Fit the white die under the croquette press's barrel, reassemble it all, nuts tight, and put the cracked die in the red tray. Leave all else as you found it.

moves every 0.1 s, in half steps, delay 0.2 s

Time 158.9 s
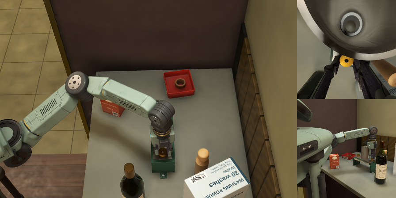C553 R500828433500600500600500504031e424785479

R498500500500610500500
R498500500500610500500
R498500500500612500500e510524503
R498500500500610500500
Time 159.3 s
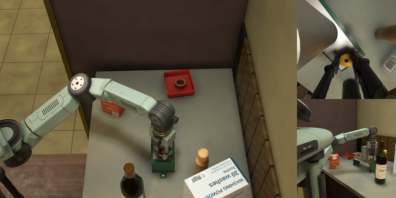C553 R500828433500600500570500428031e426789480

R498500502500612500500
R498500502500610500500
R498500502502610500500
R500500502502612500500
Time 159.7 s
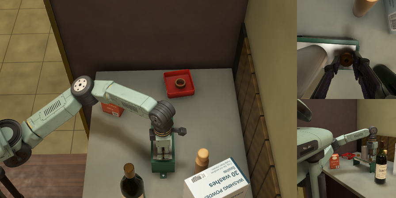C553 R500828433500600500495500400031e428794480

R500500502502610500500
R500500502502612500500e498494498
R500500502502610500500
R500500502500612500500
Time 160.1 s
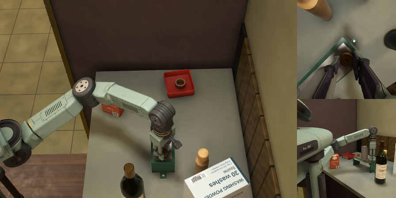C553 R500828433500600500423500437031e429796480

R500500502500610500500
R500498502500612500500e500500500
R500498502500612500500e494486500
R502498502500610500500
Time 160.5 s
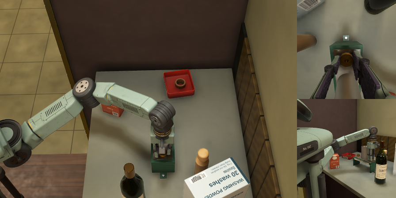C553 R500828433500600500401500515031e429797480

R502498502500610500500
R502498500500608500500
R502498500500612500500e494490500
R500498500500610500500
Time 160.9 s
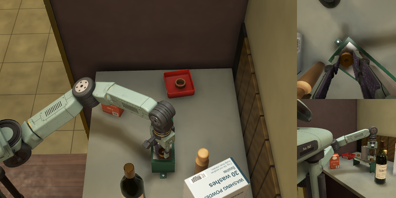C553 R500828433500600500444500583031e429796480

R500498500500608500500
R500498500500586500500
R500498500500562500510
R500498500500532500500
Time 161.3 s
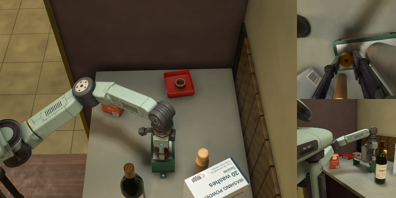C553 R500828433500600500520500598031e429796480

R500498498500510500500
hold
hold
hold
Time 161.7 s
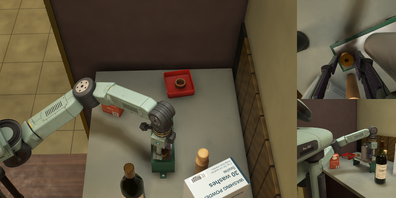C553 R500828433500600500540500592041e429797480

R500500500500478500500
R502500500500452500500
R502500502500424500500
R500500500500402500500
R500500500500392498500
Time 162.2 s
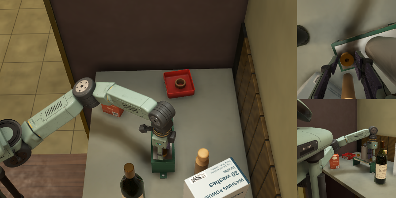C553 R500828433500600500524500597041e429796480

R500500500500390498500
R500500502500390500500
R500500502498388500500
R500500502500388500500
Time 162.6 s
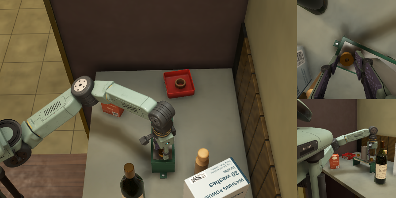C553 R500828433500600500450500586041e428793480

R500500500500390500500e492478497
R500500500500388500500
R500500500500388500500
R500500500500388500500
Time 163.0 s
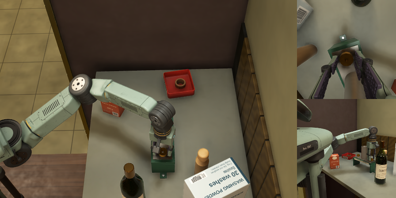C553 R500828433500600500402500521041e426790479

R500500500500388500500
R500498500500388498500
R500500502500388500500e496496500
R500500500500390500500
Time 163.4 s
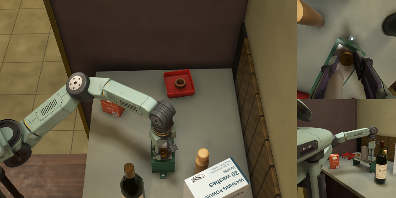C553 R500828433500600500419500442041e425786479

R500502500500388500500e498498500
R500498500500390500500e502506504
R498500500500388500500
R500500500500388500500e500502502
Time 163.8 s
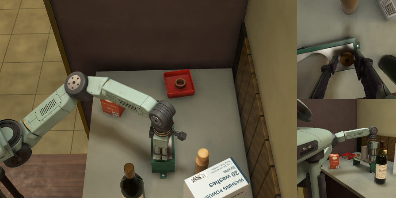C553 R500828433500600500488500401041e424784478

R500498500500390500500e500506502
R500500500500390500500
R500500498500390500500e500502500
R500500498500390500500
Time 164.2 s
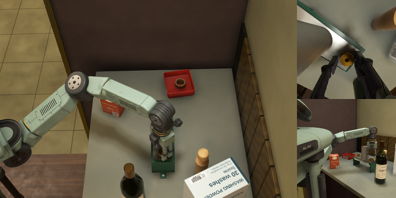C553 R500828433500600500566500425041e424785479

R500502500500390500500e498494498
R500498500500390500500e500502502
R500500500500394500500
R500502500500414500500e500496498
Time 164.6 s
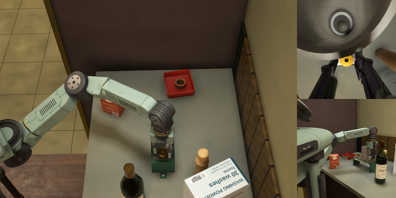C553 R500828433500600500600500498041e424784478

R500500500500442500460
R500500500500490500500
R500500500500536500500
R500500500500574500500
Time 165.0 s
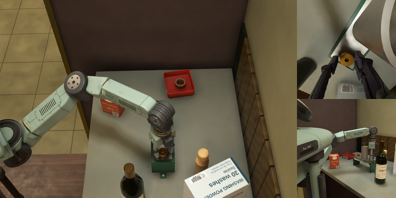C553 R500828433500600500582500558041e424784478

R500500500500600500500
R500500500500610500500
R500500500500610500500
R500500500500610500500
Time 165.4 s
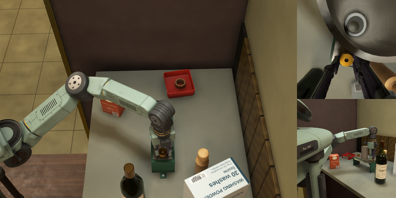C553 R500828433500600500599500514031e424786479

R500500500500610500500
R500500500500612500500
R500500502500610500500
R500500502500610500500
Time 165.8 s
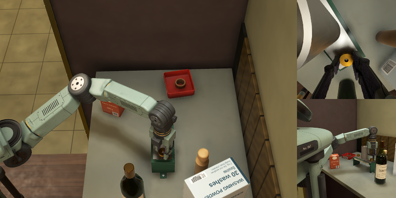C553 R500828433500600500577500436031e426790480

R500500502500612500500
R500500502500610500500
R500500502500608500500
R500500502500610500500
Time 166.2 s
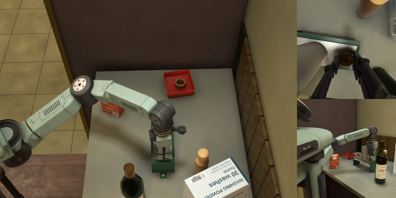C553 R500828433500600500504500400031e427793480

R500500502500612500500
R500500502500610500500e498496500
R502500502500612500500
R502500502500610500500
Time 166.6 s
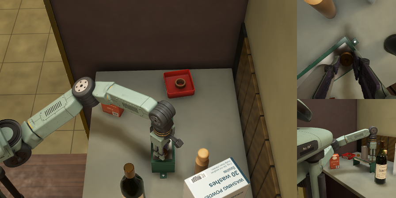C553 R500828433500600500430500429031e429796480

R502498502500610500500
R502498502500612500500e498496500
R502498500500610500500e496488498
R502498500500610500500
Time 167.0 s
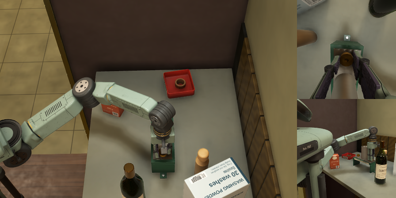C553 R500828433500600500400500504031e429796480

R502498500500610500500
R502498500500614498500
R500498498500616500500e496492500
R498500500500616500500
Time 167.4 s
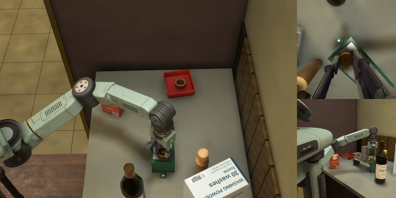C553 R500828433500600500434500575032e429796480

R500500502500610500500
R504500500500588500500
R502500500500568500500
R498500500500536500500
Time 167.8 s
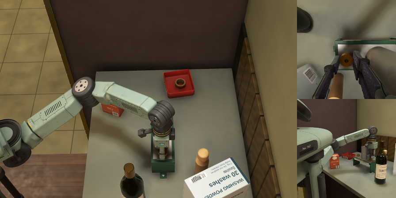C553 R500828433500600500509500600033e429796480

hold
hold
R500500500500502500510
R500500500500502500509
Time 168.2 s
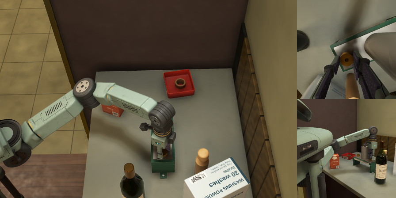C553 R500828433500600500539500592032e429797480

hold
hold
hold
hold
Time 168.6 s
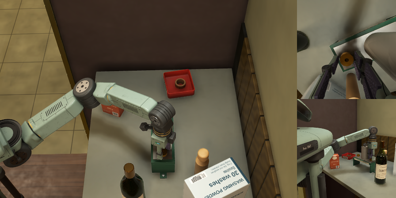C553 R500828433500600500540500592040e429797480

R500500500500478500500
R500498500500452500500
R502496500500426500500
R502496502500406500500
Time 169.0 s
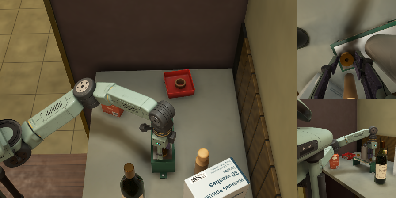C553 R500828433500600500530500595041e429797480

R500496500500396500500
R500496500500396500500
R500496502500398500500
R500496502500394500500e490478499
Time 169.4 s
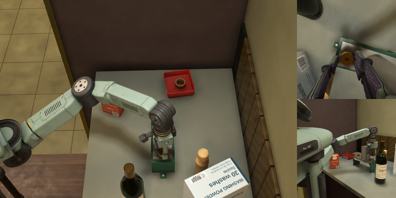C553 R500827433500600500462500592041e428794479

R500496500500394500500
R500496500500398500500
R500498500500398500500
R500496502500400500500
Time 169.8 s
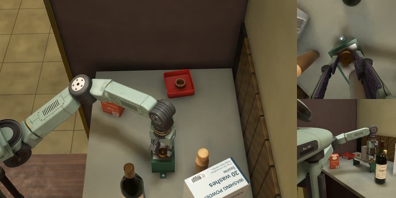C553 R500826433500600500407500538041e427790479

R500496502500418500500
R500496500500438500500
R500488500498464498500
R500480500496484498518
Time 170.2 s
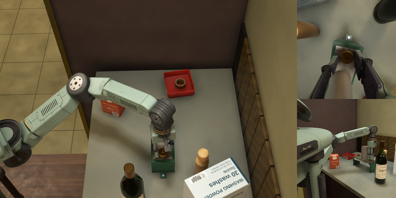C553 R500825433500600500404500473041e425787478

R502476498490484495500
R506476496483478491500
R510476495479474489500
R514478493479472489500e488510527
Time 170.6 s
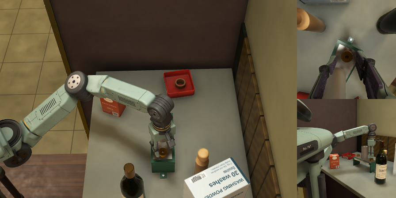C553 R501821433503600495410500456052e424785479

R515480491481472487500e492520527
R517482491481472485500e490520529
R519484491483472485500e490522527
R521484490483472485500e496524522
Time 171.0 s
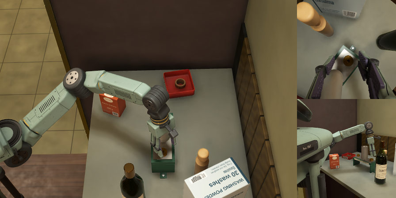C553 R504816431515597481421500438059e421787484

R523486488483472483500e492520523
R523486490485474481500
R525486488487472481500
R525486488487472481500
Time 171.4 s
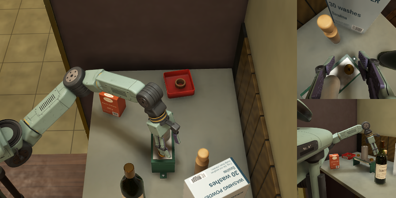C553 R508813429531592474436500423059e420791489

R525490488489474481500
R525490490488472479500
R526492492490472479500
R526494494490472479500e497506508
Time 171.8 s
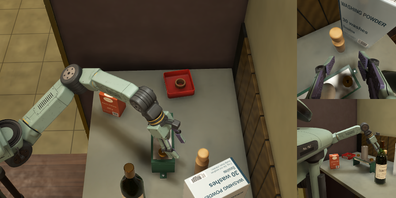C553 R514810427549583475454500411059e417791493

R526498494492472478500e505520508
R526500494492472476500e504514504
R526502494494472476500e502502500
R524504496496474478500e508508495
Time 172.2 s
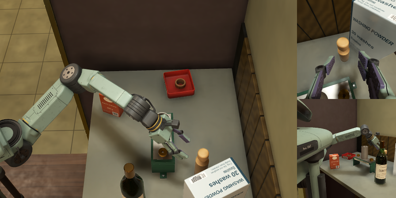C553 R520809425566573482474500404059e416792495

R518506497497478482500e514516495
R512508499499484488500e512520497
R506502500500492494500
R502502500500498498500
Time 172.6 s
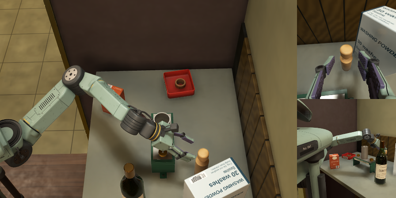C553 R524810424578562493491500400059e417794494

hold
hold
R510508497
R522516496
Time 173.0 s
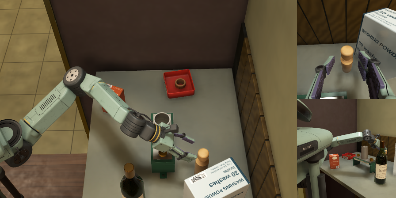C553 R525810424580560495493500400059e418796494

R530524498
R534528498
R536528495
R534526498
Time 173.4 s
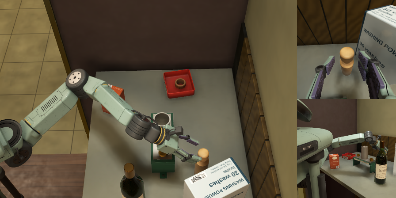C553 R530814424580560495493500400059e420797492

R528522498
R522516498
R512508499
hold
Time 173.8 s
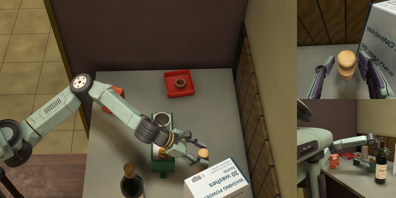C553 R536820423579560495493500400059e424801489

hold
R500500500500500500460
R500500500500500500460
R500500500500500500460
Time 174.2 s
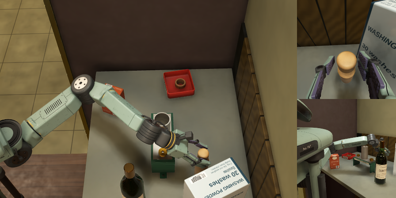C553 R537820423580560495493500400059e425802488

R500500500500500500460
R500500500500500500460
R500500500500500500490
R500500500500500500490
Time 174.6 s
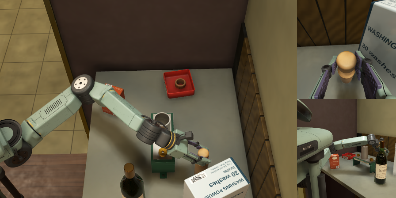C553 R537820423580560495493500400040e425802488

R500500500500500500490
hold
hold
R500486500
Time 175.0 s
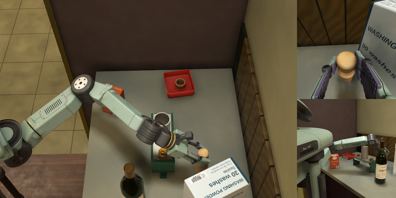C553 R537820423580560495493500400039e425802488

R500466502
R496438502500498500500
R490416505500494500500
R485400511500492498500
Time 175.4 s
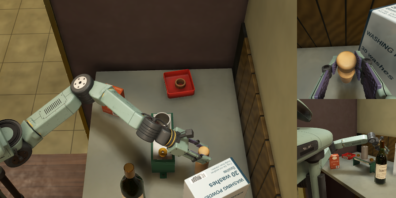C553 R537816424579561495493500400039e425800488

R479396516500494498500e491466491
R473398522500494500500e493476492
R470402526500494500500e497482492
R462402531502492500500e496484494
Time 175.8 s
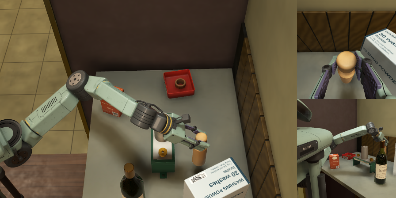C553 R533794426580560498498500400039e423791485

R458408533502492500500e498490494
R453416539500492500500e486482503
R445426548500492500500e481486513
R434440557500492498500e478496528
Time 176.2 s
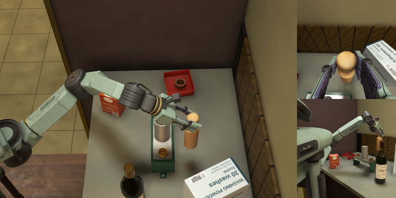C553 R525774433580560502503500400039e423788483

R426460561500492500500e467500540
R424482565500492500500e457504551
R428498559500492500500e456510553
R449508544500494500500e467512540
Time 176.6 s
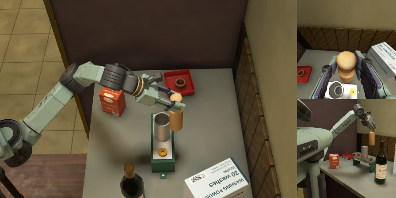C553 R510762445580560507509500400039e417786489

R468510528500496502500e478510526
R485506513
hold
hold
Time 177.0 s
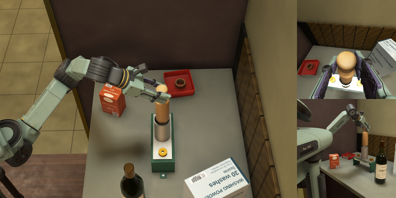C553 R500763454579560510512500401039e410788498

hold
R502510500
R502518498
R500524500
R500528500
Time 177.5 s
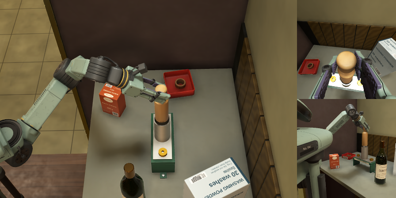C553 R500764454579560510512500401039e409789499

R500542500
R500556500
R500568500
R502574500e498550522
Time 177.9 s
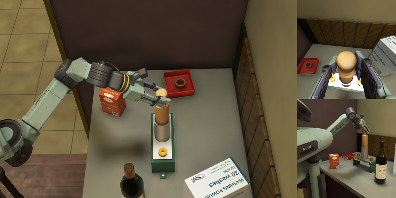C553 R500771454579560510513500401039e409793501

R500574500e499554520
R500564500
R500546500
R500528500
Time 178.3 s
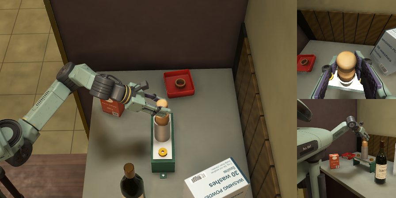C553 R500786454579560510512500401039e408803506

R500514500
hold
hold
R500502500500500500523
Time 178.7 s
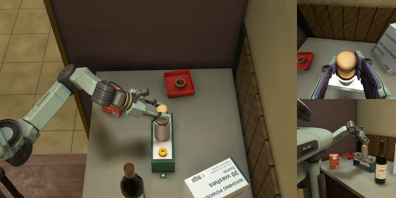C553 R500793454580560510512500401039e407808508

hold
hold
hold
hold
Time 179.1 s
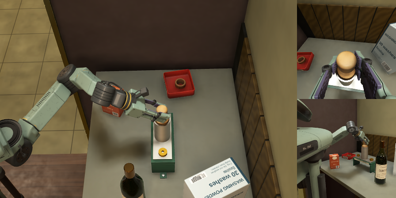C553 R500793454580560510512500401039e407808508

hold
hold
hold
hold
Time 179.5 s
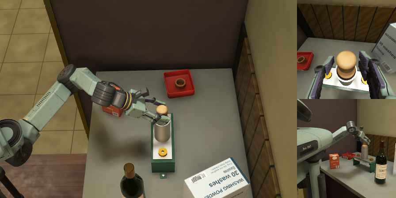C553 R500794454580560510512500401062e407808508

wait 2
R490492499500500500528
R476482498
R454464495
R435452491
R425442489e466450506
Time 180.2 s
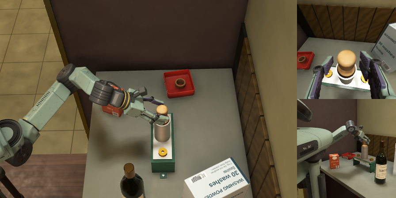C553 R498792454580560510512500401069e406807508

R427446491500500502500e454438507
R447460494
R468474496
R486490499
